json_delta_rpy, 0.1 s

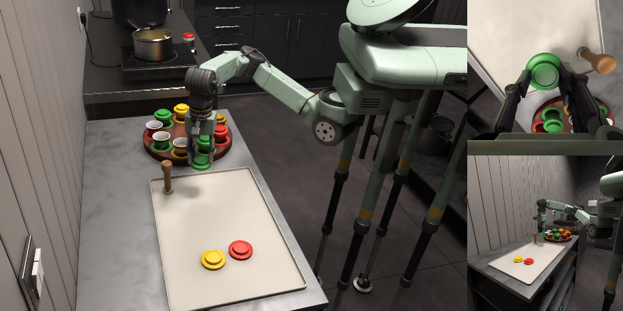R 652 113 952, 0 1 -100, 98 -18 -1, 45. Base. Camera 626 1120 1657, -6 -82 -57, -100 4 5

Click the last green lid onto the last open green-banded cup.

{"arm": {"position": {"x": 13.1, "y": -20.5, "z": 0.1}, "grip": 0.33}}
